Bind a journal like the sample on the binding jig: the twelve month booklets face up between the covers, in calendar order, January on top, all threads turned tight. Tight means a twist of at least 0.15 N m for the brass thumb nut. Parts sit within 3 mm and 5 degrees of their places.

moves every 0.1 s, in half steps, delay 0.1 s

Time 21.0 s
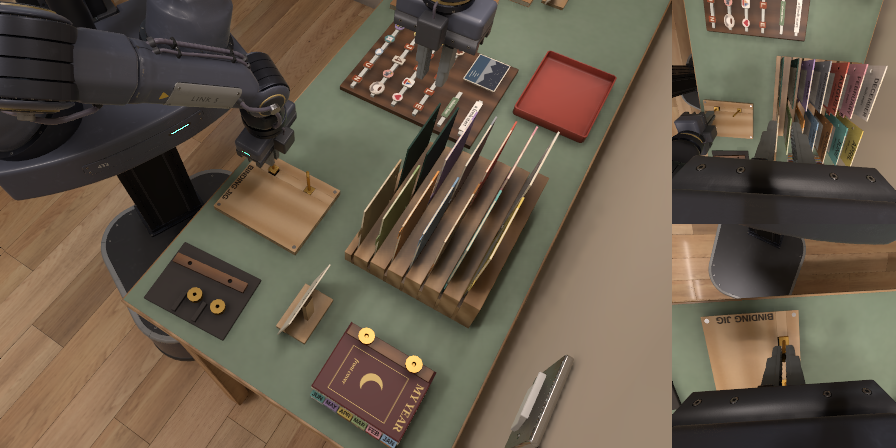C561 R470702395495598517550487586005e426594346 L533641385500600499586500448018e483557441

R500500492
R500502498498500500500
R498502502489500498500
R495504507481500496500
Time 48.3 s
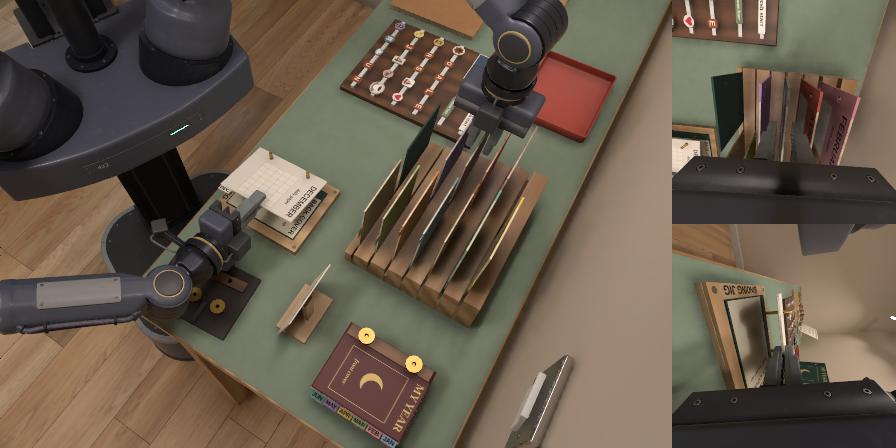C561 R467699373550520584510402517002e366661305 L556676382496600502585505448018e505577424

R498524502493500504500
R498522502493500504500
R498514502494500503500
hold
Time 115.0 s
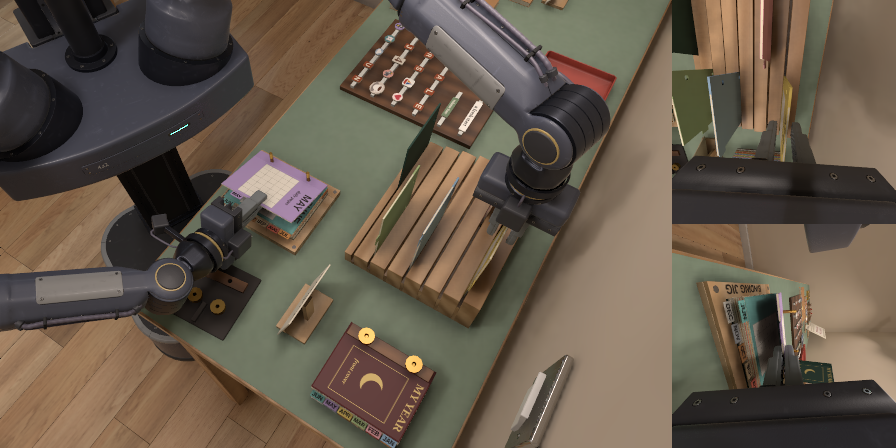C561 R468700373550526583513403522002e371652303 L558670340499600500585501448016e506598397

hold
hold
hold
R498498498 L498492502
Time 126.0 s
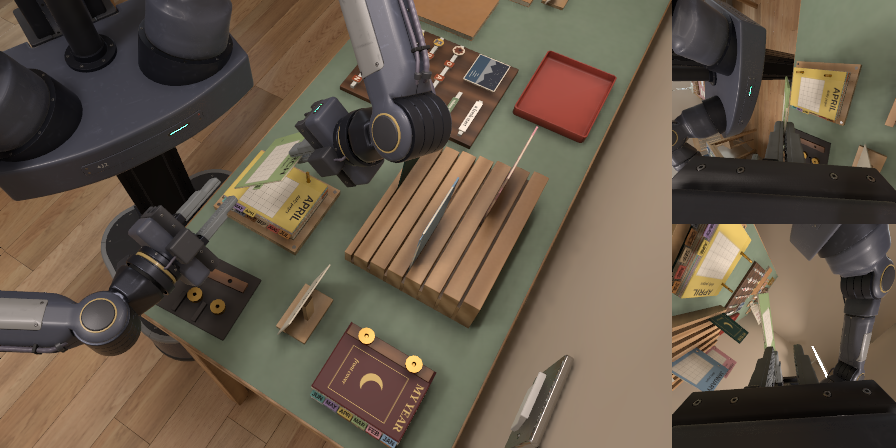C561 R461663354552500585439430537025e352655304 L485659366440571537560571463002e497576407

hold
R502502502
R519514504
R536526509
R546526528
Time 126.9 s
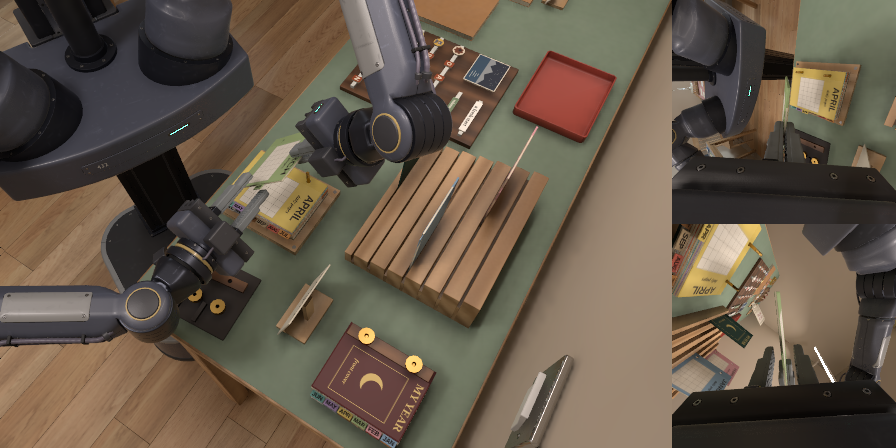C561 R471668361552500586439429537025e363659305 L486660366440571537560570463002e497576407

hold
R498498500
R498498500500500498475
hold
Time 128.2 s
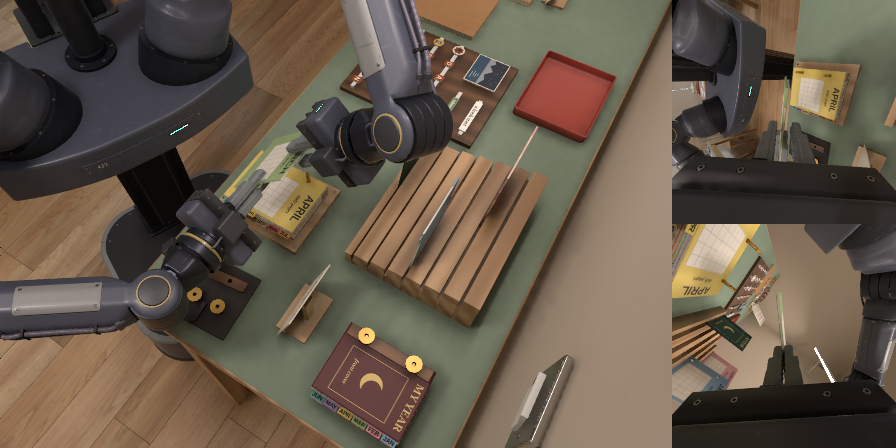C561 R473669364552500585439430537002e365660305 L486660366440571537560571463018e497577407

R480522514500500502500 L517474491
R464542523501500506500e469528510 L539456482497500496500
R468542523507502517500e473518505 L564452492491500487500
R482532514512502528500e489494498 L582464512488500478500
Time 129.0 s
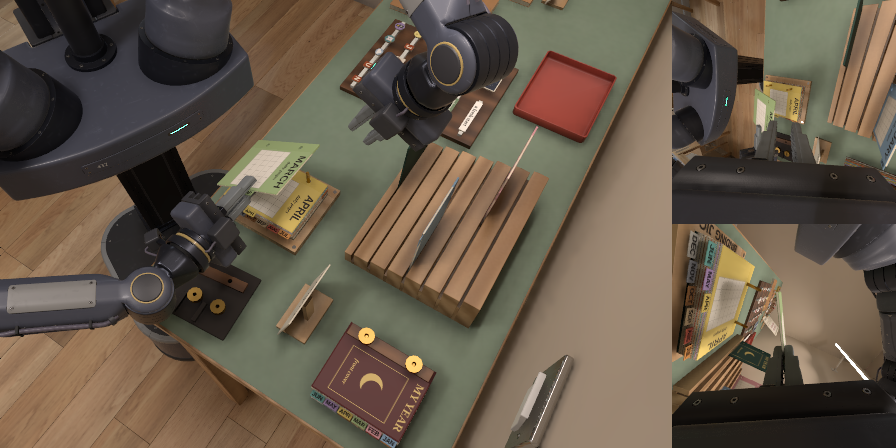C561 R467680368553505585463412529002e361660305 L511650370458587525574549455018e496571416

R495522507516502538500 L592490545479500465500
R493522507515502536500 L590490543479500465500
R493522505513504536500 L592490543479500465500
R493522507513502536500 L588488542479500465500
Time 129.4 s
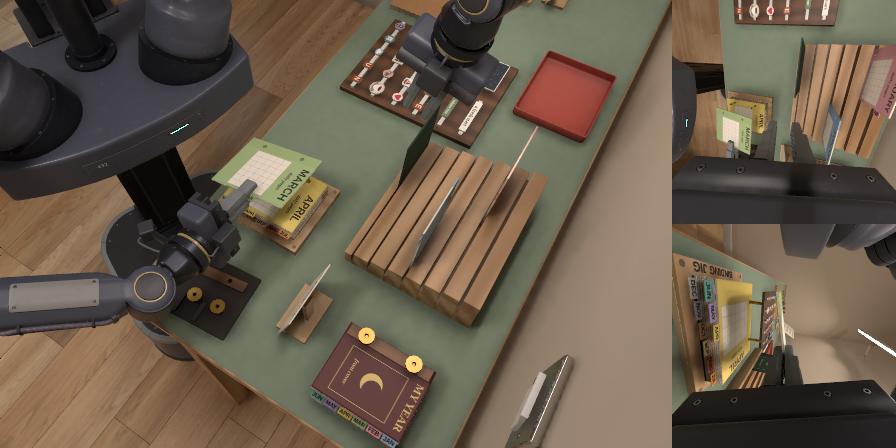C561 R466685369553510584489402519002e362655303 L530648379481598511583522449018e493565428

R495534505511502526500 L574488534482500471500
R498542502507502515500 L554490526488500478500
R498532502504500507500 L529494515493500487500
L509498504
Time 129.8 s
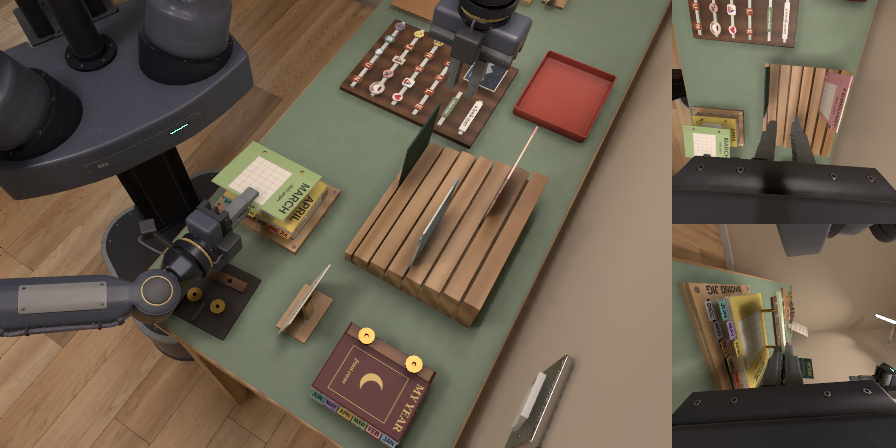C561 R466692370552514584506401512002e365653303 L545646386500600500585500448018e491562436

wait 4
R498498500
L496498501
hold
hold
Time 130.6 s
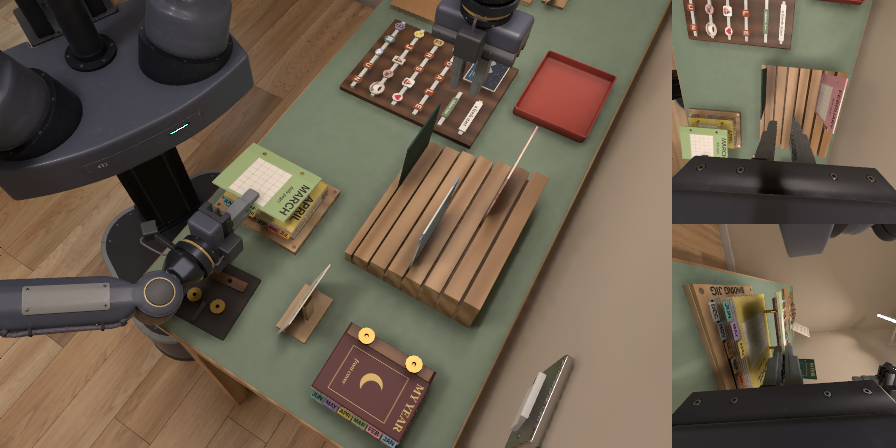C561 R466693370551514585507401512002e366654303 L545646386500600500585500448018e490562436

hold
R504502509 L522510489500500502500
R509504517 L548522476
R511504516 L572532463503500504500
R508504509 L580536460503500504500
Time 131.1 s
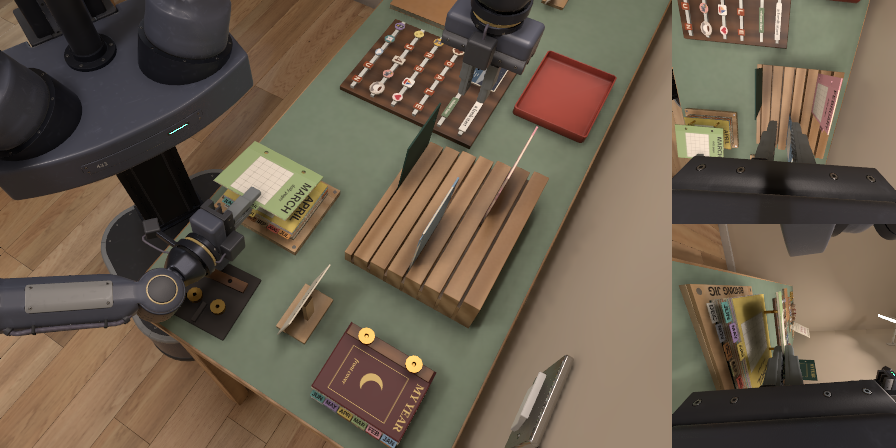C561 R467693372551514585507401512002e367654303 L550648383499600500585501448018e495565433

R503506504 L582544459503500504500
R498510502 L572550463503500504500
R498512502496498501500 L546560475
R498514502494498503500 L520570490
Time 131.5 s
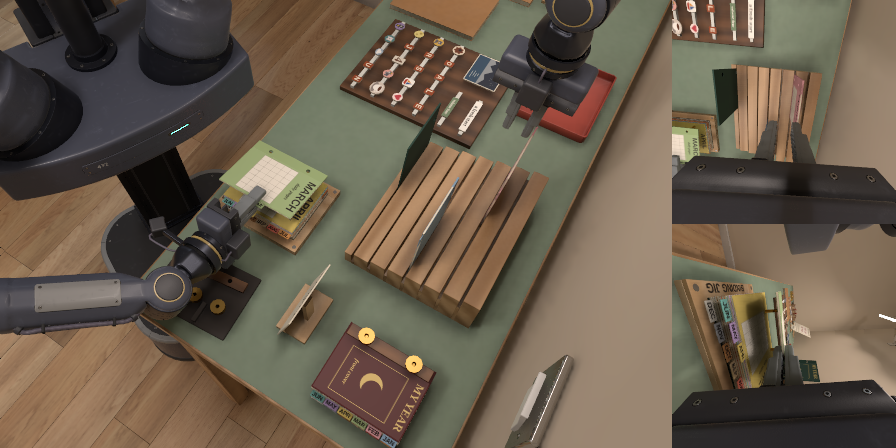C561 R468695373551514585507401512002e368656304 L567657375496600502585505448018e508581420

R498510502491500506500 L504564499
R498508502491502506500 L496552503
R498504502489500506500 L496528503
R498504502489500506500 L496510501
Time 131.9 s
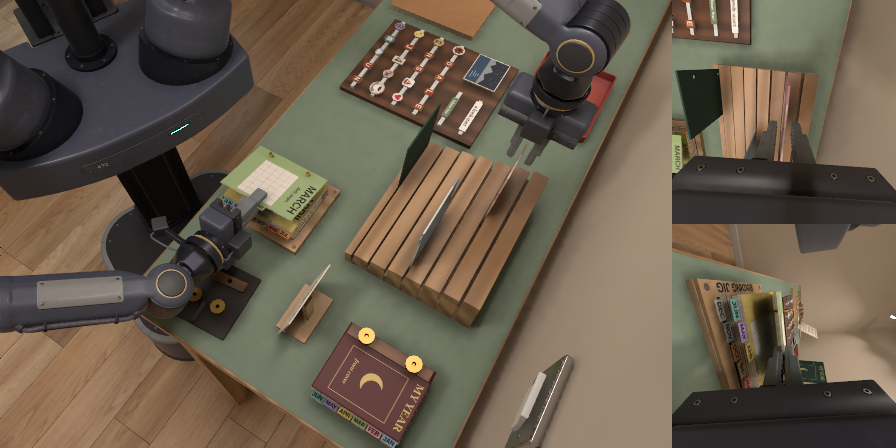C561 R468697373551520584510402518002e370653303 L570671374496600502585505448018e512588417

R498500502
hold
hold
R498498500500500500526 L498496500500500500482
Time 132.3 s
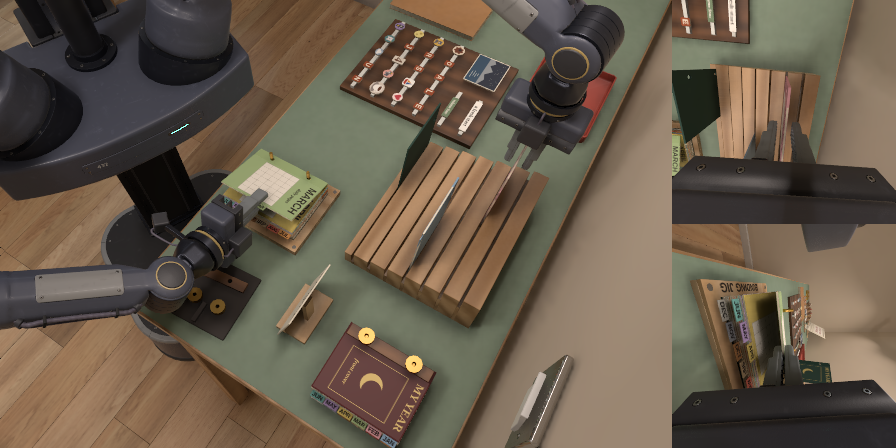C561 R468698373550526583513403522002e372649302 L569672374496600502585505448018e512589417

hold
hold
L496498503
hold
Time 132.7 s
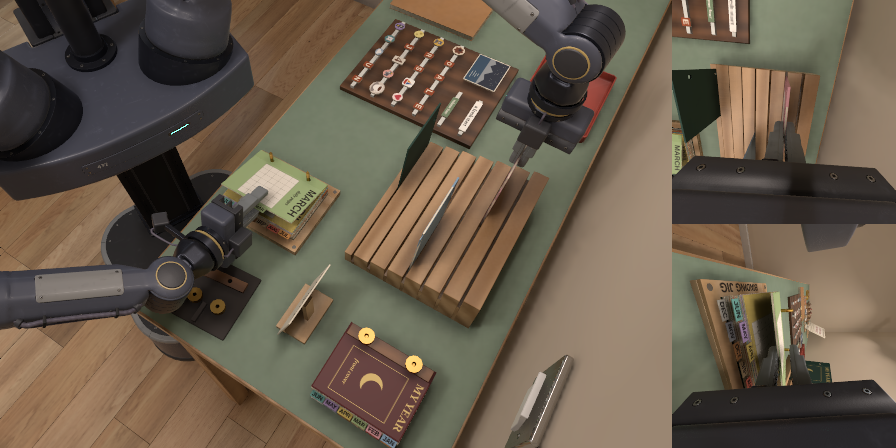C561 R468698373550526583513403523022e372649302 L569672373496600502585505448002e512589416

hold
R496498499 L498494500
R487496484 L496468503500500498500
R477492468 L494436503
R471482457499498494497 L494406503497500496500
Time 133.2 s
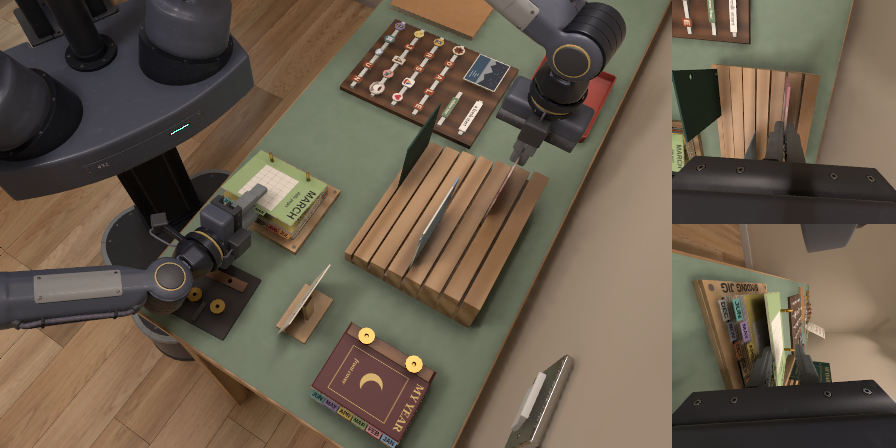C561 R468698372550526583513403522028e371648302 L569670374496600502585505448002e511587417

R473474454498498488497 L493392504497500496500
R481466465494498481500 L493388504497500496500
R490462480493498475500 L488390502497500496500
R495458487492496471500e474516503 L464404501500500502500
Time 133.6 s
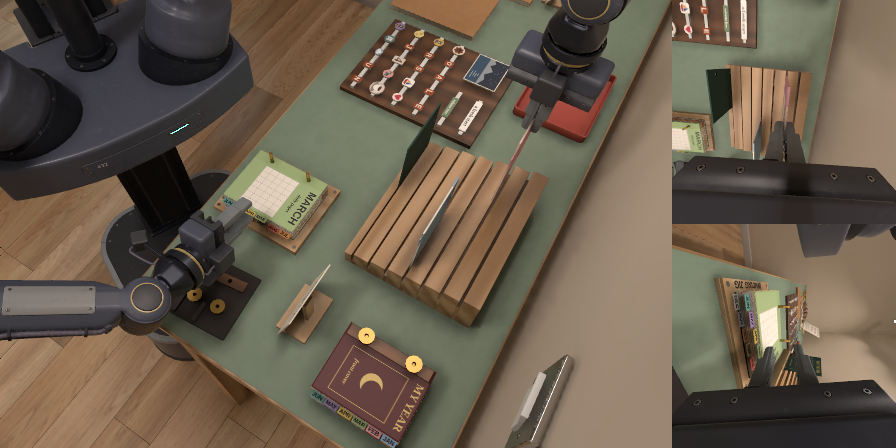C561 R463693363551524583506403524025e363646301 L568650374499600501585501448002e506580420

R498458488494496471500 L432430497506500511500
R496456489495496473500 L407474494512500518500
R496458489493496473500 L395514492515500524500
R496458489493496473500 L389534493518500527500
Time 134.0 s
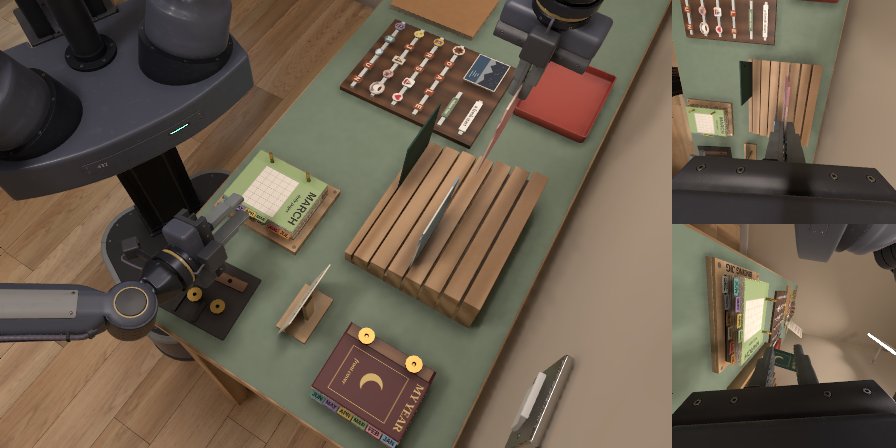C561 R462685360553517583485405529025e358649302 L557635373493600504585508448002e500573421

R498460488494498471500 L388536491518500527500
R496460489494496471500 L388536491516500528500
R496458489492496471500 L386538490516500528500
R496458489493496473500 L388538491516500528500
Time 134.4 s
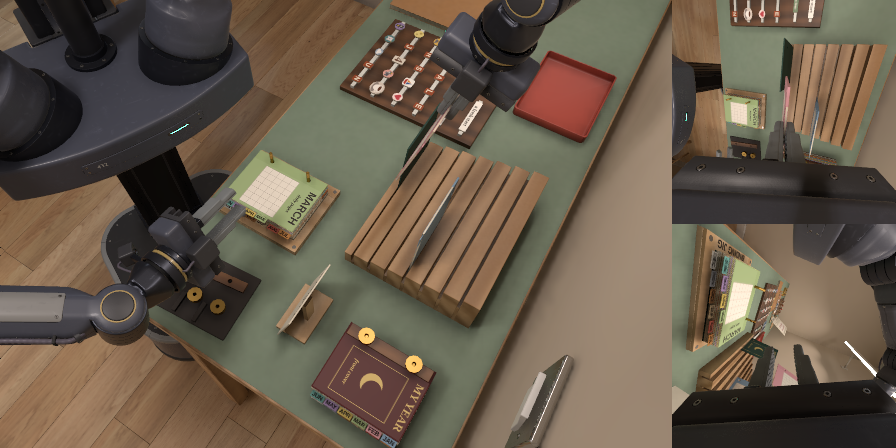C561 R462676358554510584466412533025e354651303 L534643371474595516581530450002e498571419

R496458489495496473500 L388536491516500528500
R496460489495498473500 L391534493515500526500
R496462491493498473500 L388536491515500526500
R496470493494498479500 L390534491515500526500
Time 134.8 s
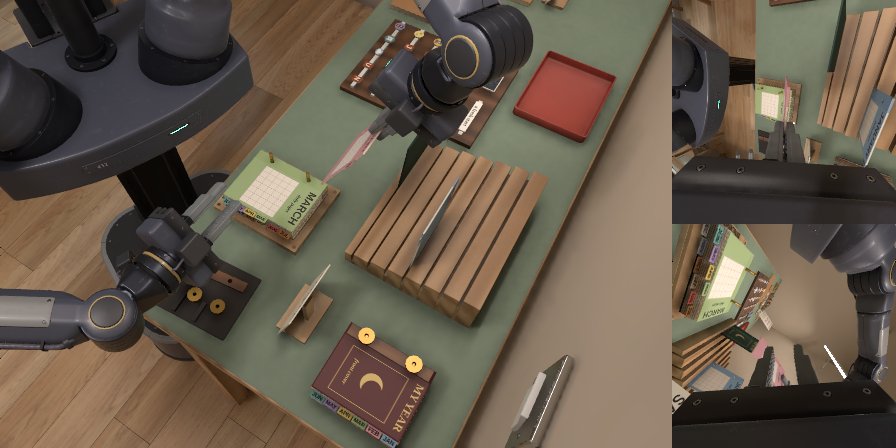C561 R461668355553504585448422536025e353653303 L511651369457586526574551455002e497572415

R497478494497498486500 L394534490515500526500
R498488498 L411528493514500522500
R500494500500500498500 L434520495509500517500
L465508499504500509500
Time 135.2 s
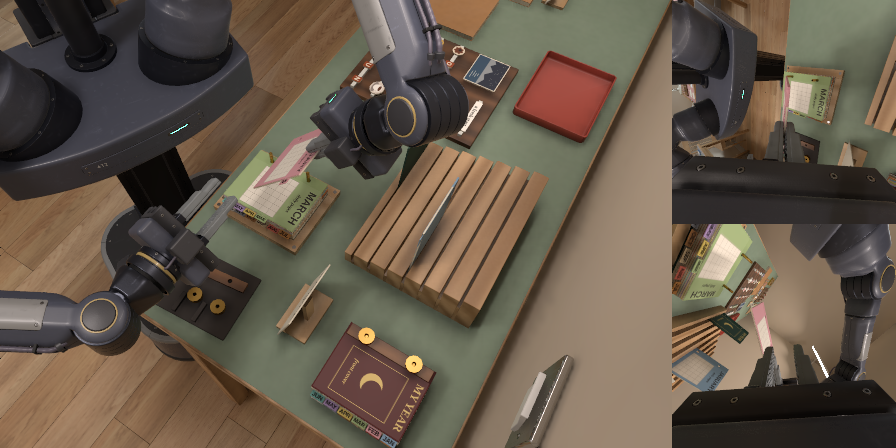C561 R461663354552500585440429537025e352654304 L490658367443574535563567461002e497575409

hold
L498498502
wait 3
L500498502
L502498502
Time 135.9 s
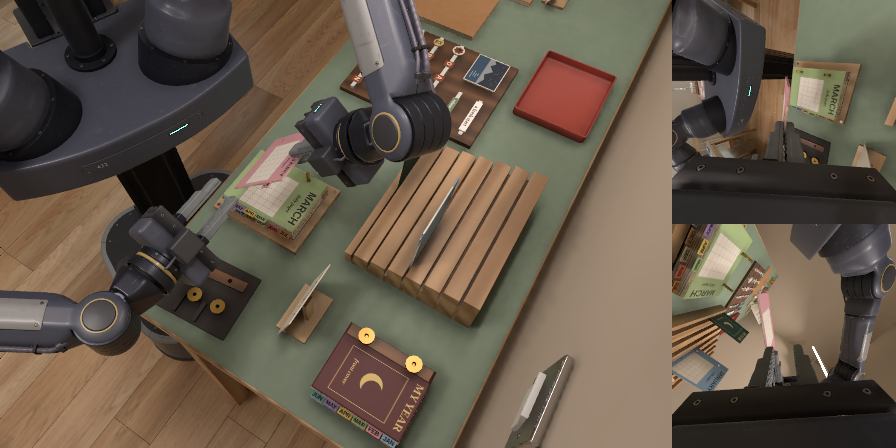C561 R461663353552500585440429537025e352654303 L485659366440571536560570463002e497576408

hold
L500500502
hold
hold
R517514505
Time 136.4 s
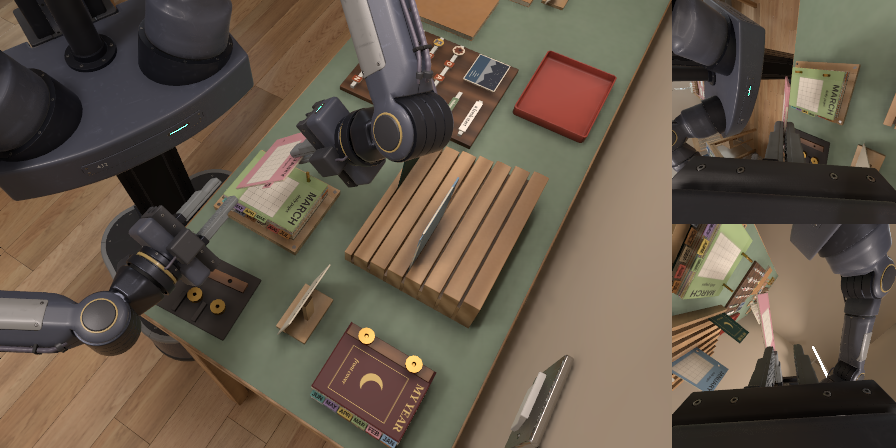C561 R461663353552500585440429537025e352654303 L486659366440571536560570463002e497576408

R538526509
R550526525
R547518542500500498500
R536508550e542520506
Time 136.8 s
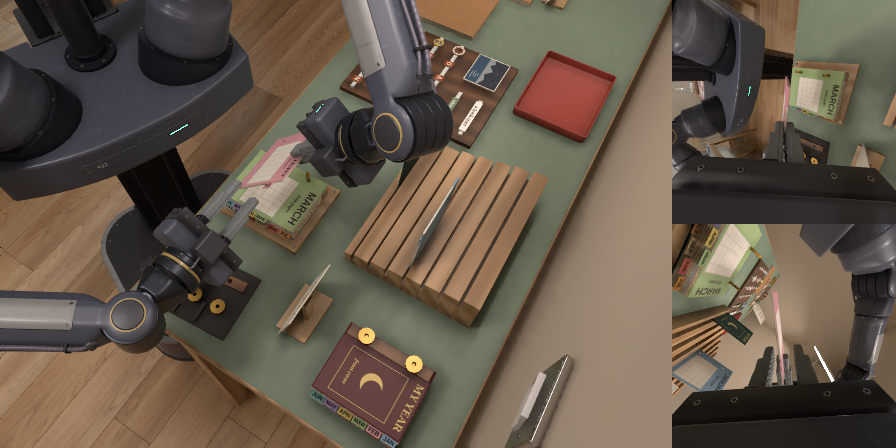C561 R469668357552500585440429537025e359657304 L486660366440571536560570463002e497576408

R527502542e529514504 Le495500493
R513498524e517506503
Re506502501
hold
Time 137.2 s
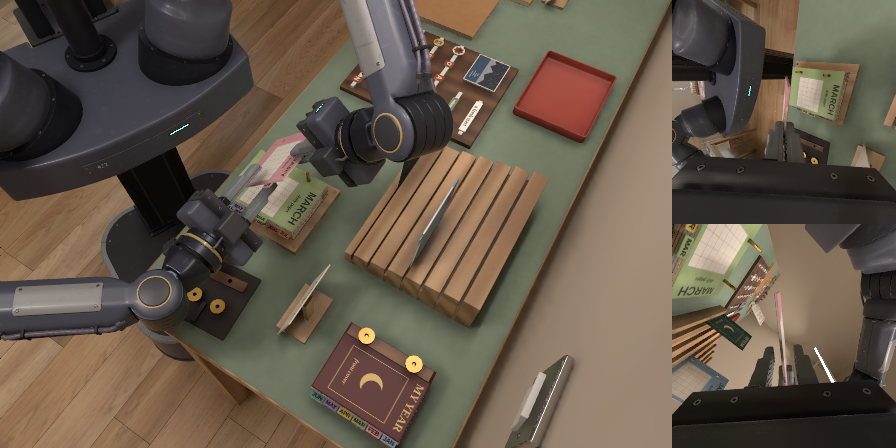C561 R473668364552500585439430537025e365660305 L486659366440571536560570463002e496576407

R498498500500500500475
hold
hold
hold
hold
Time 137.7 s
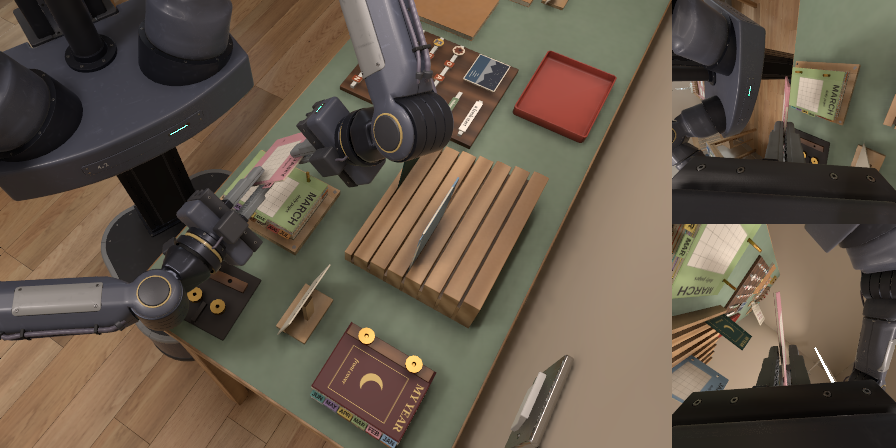C561 R473668363552500585439430537006e365660305 L486659366440571536560570463002e496576407

hold
L500500502500500500516
hold
hold
hold
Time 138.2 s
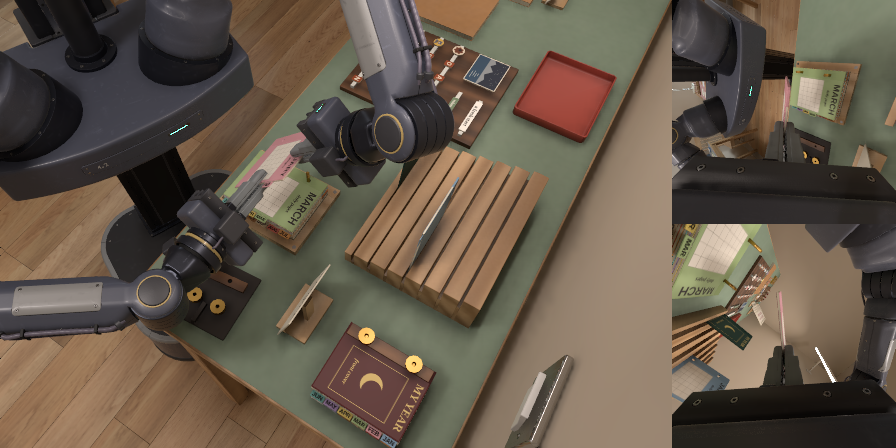C561 R473668364552500585440430537002e365659305 L486659366439571537560571462007e497576407

hold
hold
R494504503 L500494500
R480524514500500502500 L517476491
R464542523501500506500 L537456479499500496500
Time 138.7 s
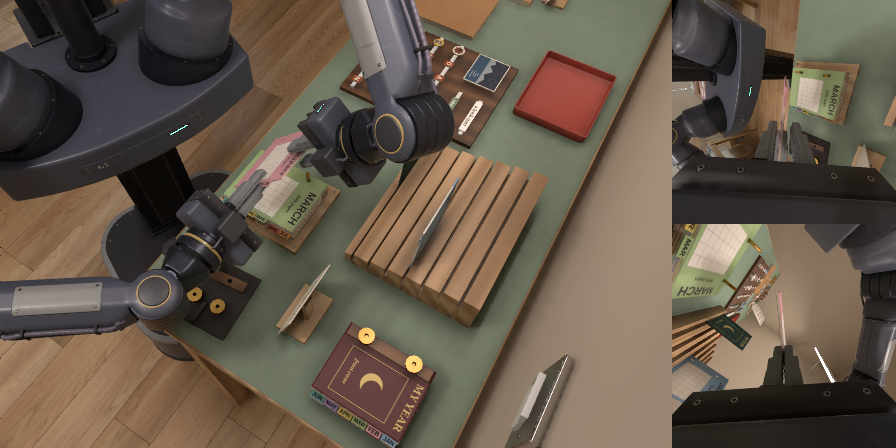C561 R473669364552500585439430537002e365660305 L486659366439571537560571463018e497576407

R470542522507502517500 L553454477493500487500
R482532514512502530500 L560462482488500478500
R491524508515502536500 L559476488482500471500
R493522507516502538500 L554488494479500467500
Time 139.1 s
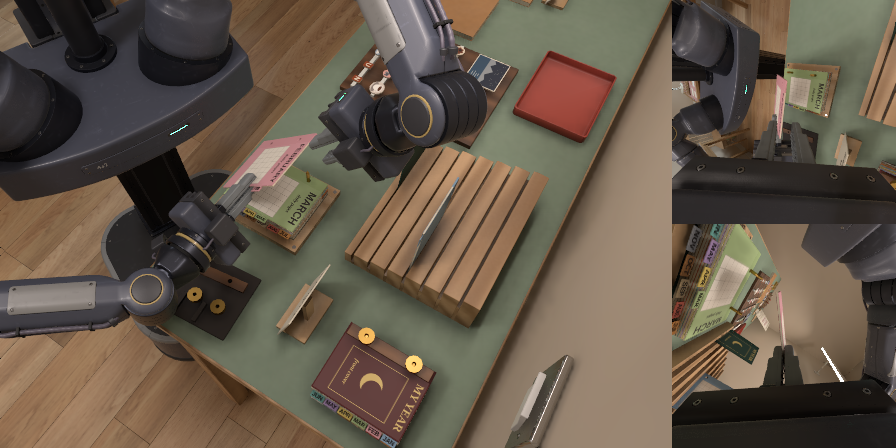C561 R468677367553502585449421534002e361661305 L496651362446577533566564460018e496575408

R493522507516502538500 L552492496477500466500
R495522507514502538500 L552492496477500464500
R495522507514502538500 L550490496479500465500
R493522507516504538500 L552488496479500463500
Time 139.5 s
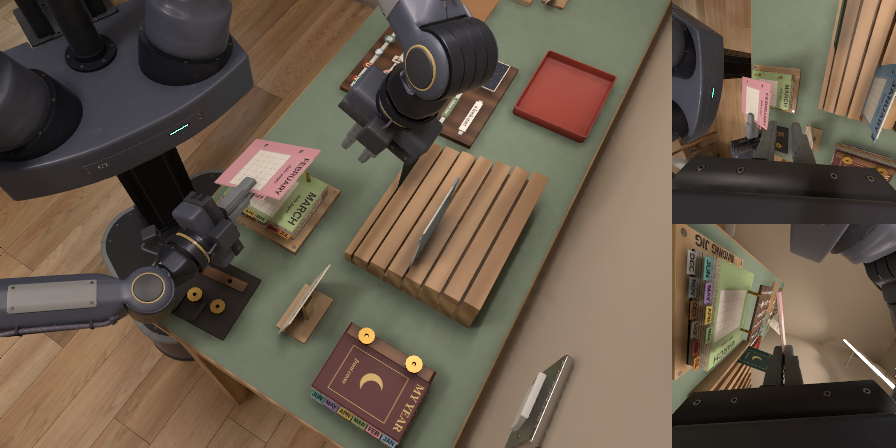C561 R467681368553507584472407525002e362656303 L508649361466592520578540452018e493569414

R493522507515504536500 L552490496479500465500
R493524507515502534500 L550488496479500467500
R495534505511502526500 L542490496482500473500
R496542503505502517500 L530492498488500478500
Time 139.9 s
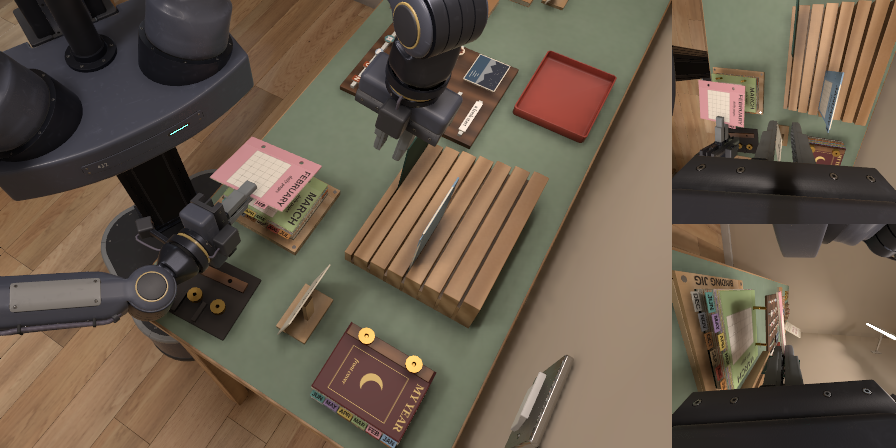C561 R466687370552512584499401515002e364651302 L519647359490599506585512448018e489564421

R498530502 L516494499493500487500
R498512502500500502500
hold
hold
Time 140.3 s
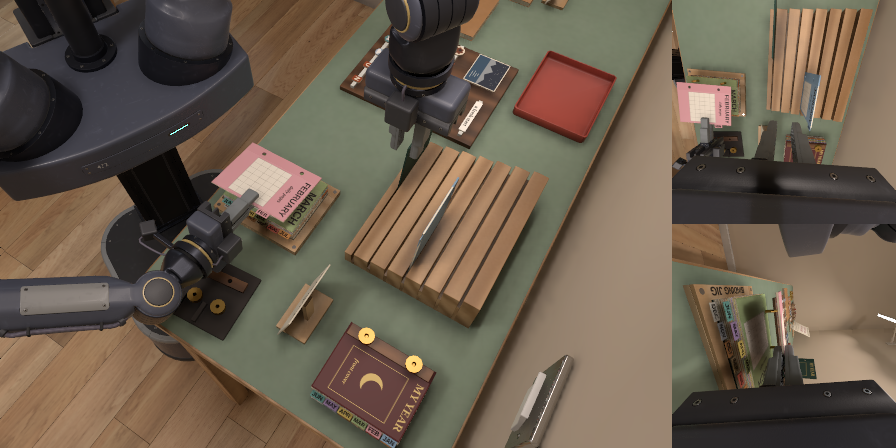C561 R465693370552514584507401512002e366653303 L523646359500600500585500448018e487562424

hold
hold
L496500503
hold
R498498502
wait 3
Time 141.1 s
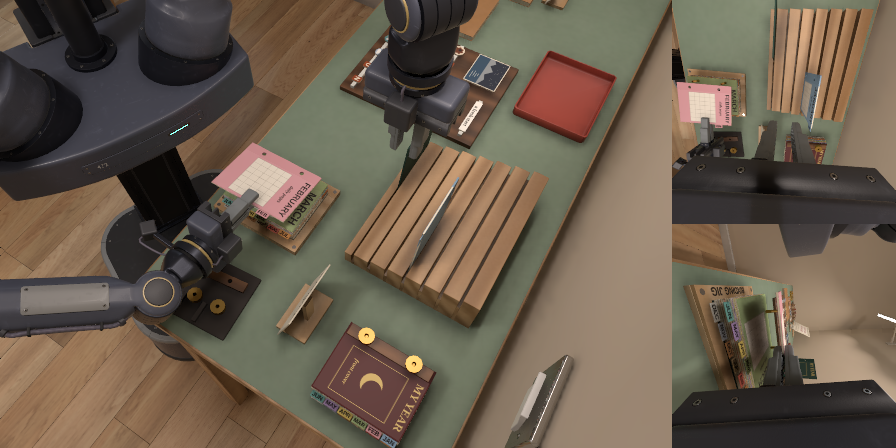C561 R465693370552514584507401512002e366653303 L523646359500600500585500448018e487562424

R506500509 L515514495
R511504516 L534532487500500502500
R513504514 L551550480503500506500
R508504509 L557560477503500506500
